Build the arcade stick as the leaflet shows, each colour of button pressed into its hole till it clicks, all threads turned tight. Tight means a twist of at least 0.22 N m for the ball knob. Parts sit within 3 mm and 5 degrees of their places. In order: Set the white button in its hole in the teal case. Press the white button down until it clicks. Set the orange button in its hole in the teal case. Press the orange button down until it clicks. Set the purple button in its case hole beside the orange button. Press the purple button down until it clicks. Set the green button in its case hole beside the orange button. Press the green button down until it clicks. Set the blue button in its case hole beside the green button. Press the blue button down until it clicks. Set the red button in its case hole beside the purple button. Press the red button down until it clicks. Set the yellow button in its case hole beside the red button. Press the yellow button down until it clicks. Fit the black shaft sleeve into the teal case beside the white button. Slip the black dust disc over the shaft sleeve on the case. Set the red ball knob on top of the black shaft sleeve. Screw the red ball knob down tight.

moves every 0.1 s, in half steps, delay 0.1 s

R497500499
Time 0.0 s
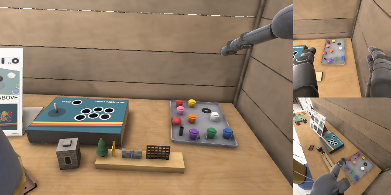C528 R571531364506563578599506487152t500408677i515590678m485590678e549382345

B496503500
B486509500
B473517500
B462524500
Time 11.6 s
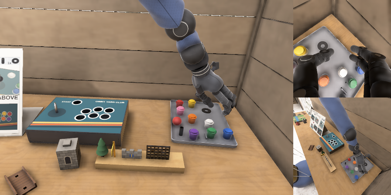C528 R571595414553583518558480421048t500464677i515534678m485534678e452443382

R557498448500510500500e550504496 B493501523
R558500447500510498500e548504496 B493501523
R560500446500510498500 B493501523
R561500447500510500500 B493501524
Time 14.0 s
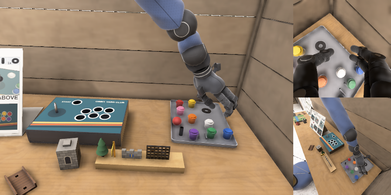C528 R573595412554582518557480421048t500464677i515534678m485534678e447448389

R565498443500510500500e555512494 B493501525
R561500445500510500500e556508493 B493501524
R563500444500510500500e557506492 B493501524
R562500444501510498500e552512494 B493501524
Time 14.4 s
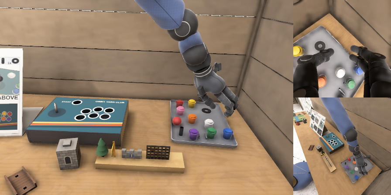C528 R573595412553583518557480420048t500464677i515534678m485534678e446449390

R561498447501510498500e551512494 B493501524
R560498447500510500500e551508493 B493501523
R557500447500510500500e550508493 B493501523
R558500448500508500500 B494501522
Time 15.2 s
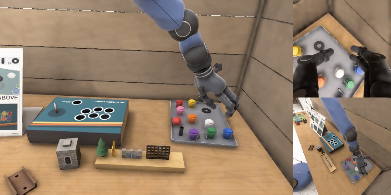C528 R574595411554583518557480421048t500464677i515534678m485534678e443452391

R552500454501508498500e548506493 B494501519
R550500456501508498500e541510494 B494501519
R548500457500508500500e540508494 B495501519
R545498461500508500500 B495501518
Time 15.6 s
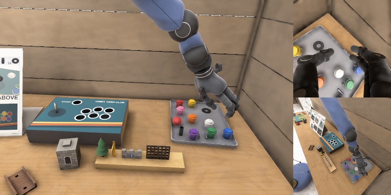C528 R574595411554582518557480420048t500464677i515534678m485534678e443453391

R542500462500508500500 B495501517
R541500462500506500500 B495500516
R542498462500506500500 B496500515
R538498465502506501500e539502494 B496501515
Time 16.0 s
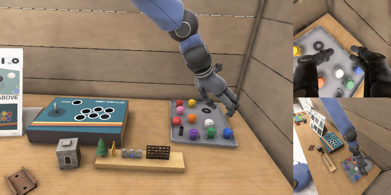C528 R574595411554582518557480420048t500464677i515534678m485534678e442455391

R536498466500506500500e539504494 B496501514
R533498467500506500500e532504495 B496501513
R532500471e529508496 B496501513
R531500473500504500500e529508496 B497500512
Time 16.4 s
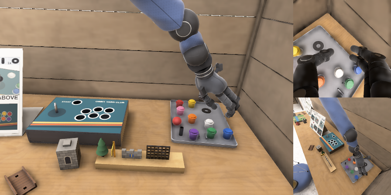C528 R574595411554583518557480420048t500464677i515534678m485534678e442455391

R527500475501504498500e529508496 B497500511
R526500477501504498500e525504496 B497500510
R524500478500504500500e522506496 B497501509
R521498478500504500500e521510498 B498501508
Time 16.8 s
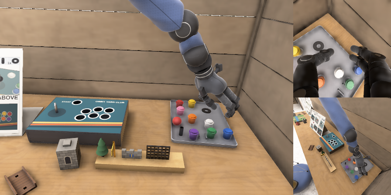C528 R574595411554582518557480420048t500464677i515534678m485534678e441455390

R519498481500504500500 B498500508
R518500483 B498500507
R516502485500502500500 B498500506
R514498485 B499500505
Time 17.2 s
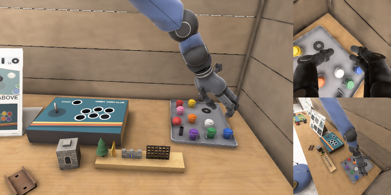C528 R574595411554582518557480420048t500464677i515534678m485534678e441456391

R510498490500502500500 B499500504
R507500491 B499501503
R505500494
R502498494 B500500501
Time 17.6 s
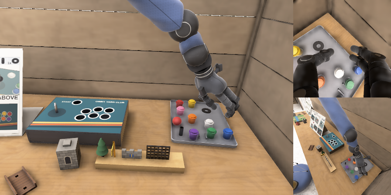C528 R574595411554582517557480420048t500464677i515534678m485534678e440457391

hold
R501500496
hold
hold
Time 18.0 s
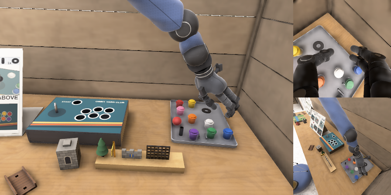C528 R574595411554582517557480420048t500464677i515534678m485534678e440457391

hold
E497499
E481496
E452489
E417481
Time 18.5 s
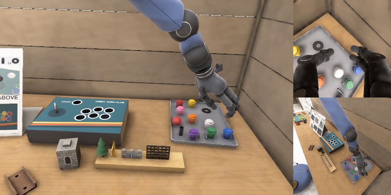C528 R574595411554582518557480420048t500464677i515534678m485534678e440457391

E386474
E367470
E363469
E374472
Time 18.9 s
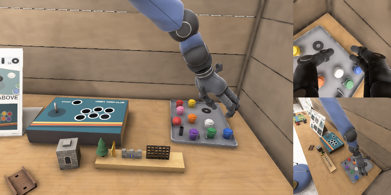C528 R574595411554582518557480420048t500464677i515534678m485534678e440457391

E399478
E435486
hold
hold
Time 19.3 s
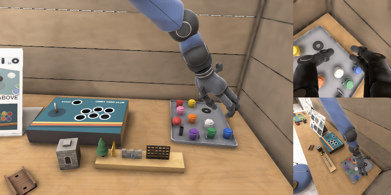C528 R574595411554582518557480420048t500464677i515534678m485534678e440457391

hold
hold
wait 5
R496474495500492500500
R493454491499484502500
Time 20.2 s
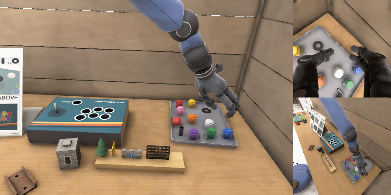C528 R574595411554582518557480421048t500464677i515534678m485534678e439456391

R488456487497474503500
R487474485497466503500
R487488485495462505500e520498496
R487494485495462505500e530502496
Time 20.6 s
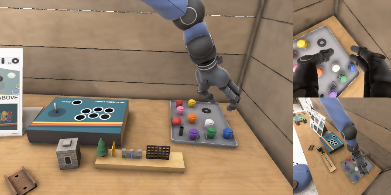C528 R572587409548584526573479435048t500464677i515534678m485534678e439454391

R487496485497462505500e530508496
R487498485497460505500e534512495
R486500487495460505500e542514494
R488500487495460505500e548512493
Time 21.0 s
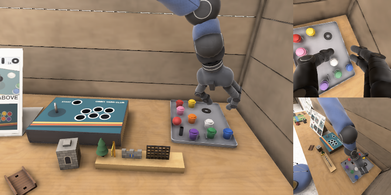C528 R568586407537586535589479459048t500464677i515534678m485534678e444455390

R488502487495460505500
R487504485495460505500
R485510485496460507500
R483516484498462507500
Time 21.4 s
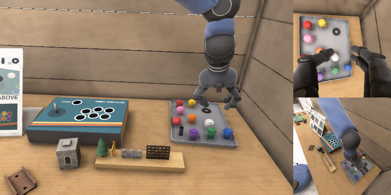C528 R565587404524589540597480486048t500464677i515534678m485534678e452458388

R483526484497466505500
R483530484497472505500
R490520488
R496508495501494502500
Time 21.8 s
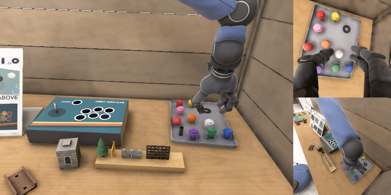C528 R561592402512590541598483509048t500464677i515534678m485534678e458462387

hold
hold
hold
hold
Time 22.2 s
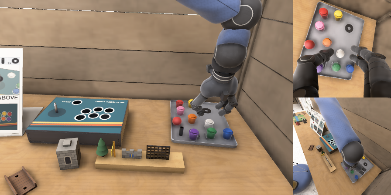C528 R561592402511590542598484510048t500464677i515534678m485534678e459462387

hold
hold
hold
R498500499
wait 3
R499524498
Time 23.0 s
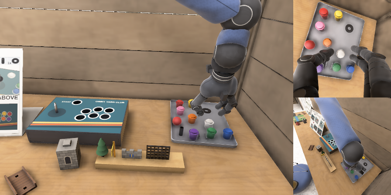C528 R561592402511590542598484510048t500464677i515534678m485534678e459462387

R500546500t500504500i500496500m500496500
R500554500t500507500i500494500m500494500
R499544498t500507498i500496499m500495499
R499524498t500503500i500498500m500498500
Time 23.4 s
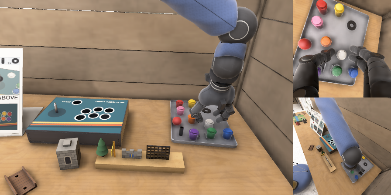C528 R561602402511590542598484510037t500470676i515530678m485530678e462466386

R499508496t500504500i500496500m500496500
Rt500503501
Ri500496500m500496500
Rt500505499i500497500m500497500
